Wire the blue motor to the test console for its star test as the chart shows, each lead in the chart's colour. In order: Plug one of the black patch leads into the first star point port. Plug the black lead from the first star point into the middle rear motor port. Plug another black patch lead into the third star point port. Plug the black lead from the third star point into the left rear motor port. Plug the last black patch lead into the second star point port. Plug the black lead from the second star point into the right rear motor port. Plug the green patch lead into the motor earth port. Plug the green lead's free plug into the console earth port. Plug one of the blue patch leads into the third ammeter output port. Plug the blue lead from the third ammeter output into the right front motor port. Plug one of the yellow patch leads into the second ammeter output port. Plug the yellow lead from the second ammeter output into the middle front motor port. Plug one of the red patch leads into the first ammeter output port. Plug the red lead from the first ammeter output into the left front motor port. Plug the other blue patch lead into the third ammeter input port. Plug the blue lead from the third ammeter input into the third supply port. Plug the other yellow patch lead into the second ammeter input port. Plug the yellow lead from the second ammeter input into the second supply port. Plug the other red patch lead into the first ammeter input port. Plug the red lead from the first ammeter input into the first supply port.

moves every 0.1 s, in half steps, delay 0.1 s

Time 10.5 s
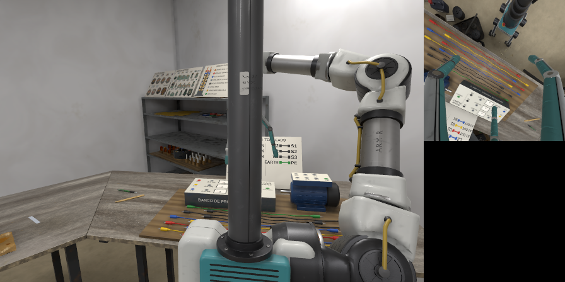C512 R525553446500600500402500518175t500404700i583548700m417548700e593500390

R498498498
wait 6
R496498498
hold
hold
R496496498t500506500i495497500m505497500
R496492498t500512500i490494500m510494500
Rt500512500i490494500m510494500
R498492496t500511500i491495500m509495500
Rt500511500i490495500m510495500
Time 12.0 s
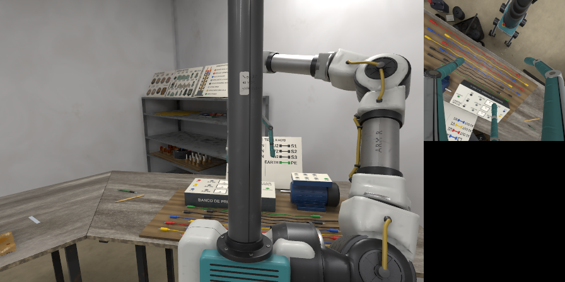C512 R525553446500600500402500518151t500419700i571541700m429541700e592499390

R498496498t500511500i491495500m509495500
Rt500511500i491495500m509495500
Rt500511500i491494500m509494500
Rt500511500i491494500m509494500
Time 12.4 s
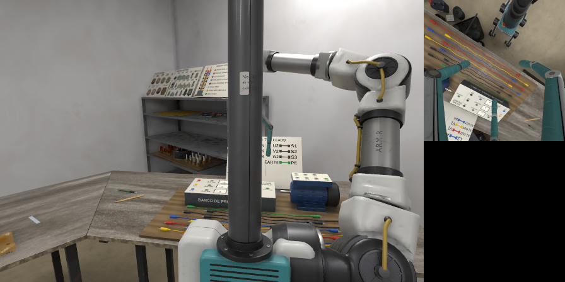C512 R525552446500600500402500518126t500432700i560535700m440535700e592499390

Rt500511500i490494500m510494500
Rt500511500i490495500m510495500
R494496496t500511500i490495500m510495500
Rt500512500i490494500m510494500
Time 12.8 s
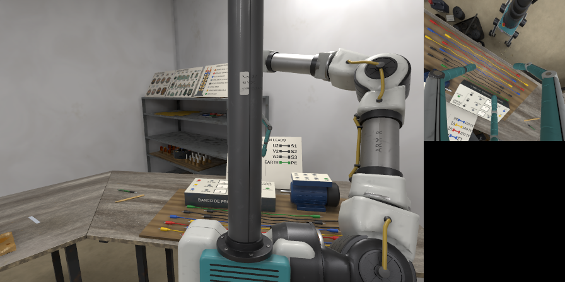C512 R525552446500600500402500518092t500449700i546527700m454527700e592499390

Rt500512500i490494500m510494500
Rt500512500i490494500m510494500
Rt500512500i489494500m511494500
Rt500513500i489494500m511494500
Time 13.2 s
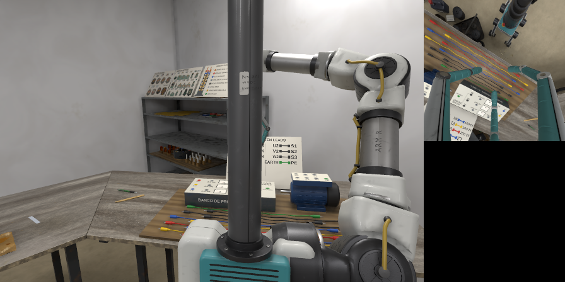C512 R525552446500600500402500518065t500463700i535520700m465520700e592499390

Rt500513500i489494500m511494500
Rt500512500i489494500m511493500
R498496496t500506500i490494500m510494500
R498488496t500503500i495497500m505497500e504498504
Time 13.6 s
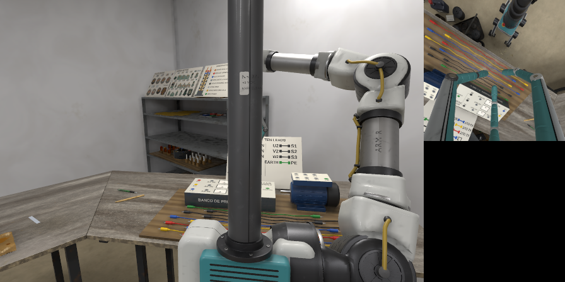C512 R525552446500600500402500518032t500480700i520512700m480512700e592499390

R498476494t500504499i496498499m504498499e506490506
R496464494t500501500i499499500m501500500e504480506
R496452496502500500500e502470504
R496442496e500464504
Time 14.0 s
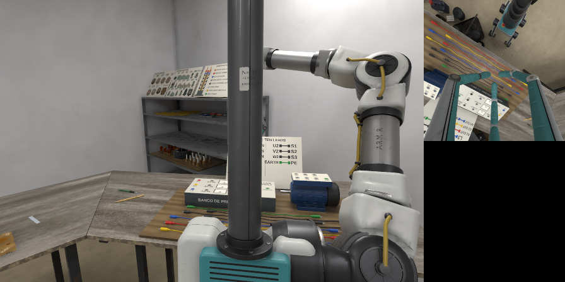C512 R525549445500600500402500518024t500483700i516509700m484509700e592496390

R496432498e496458504
R496434498e496456504
R496438498e498454502
R498444498e500454502
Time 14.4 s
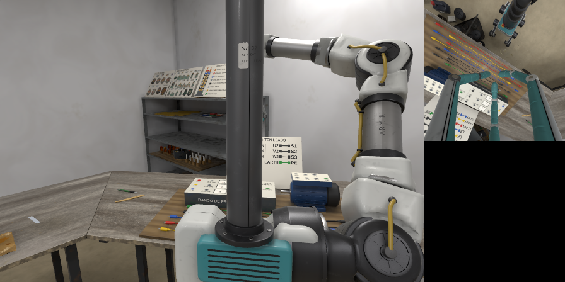C512 R525539445499600501402499518024t500482700i516509700m484510700e591489391

R498444498e500452502
R498442498e500452502
R498440498e498452502
R496446500e500454502
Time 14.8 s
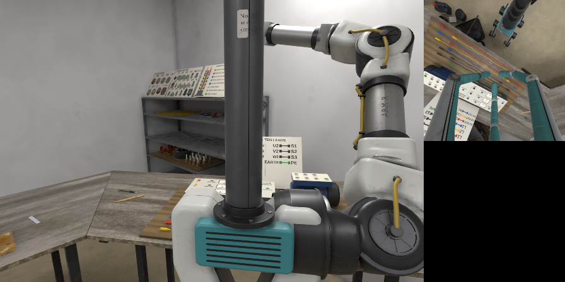C512 R525530445499600500402499518024t500482700i516509700m484510700e591482390

R496444500e500454504
R496446500e500452504
R496442500e500450504
R498444498e502450504
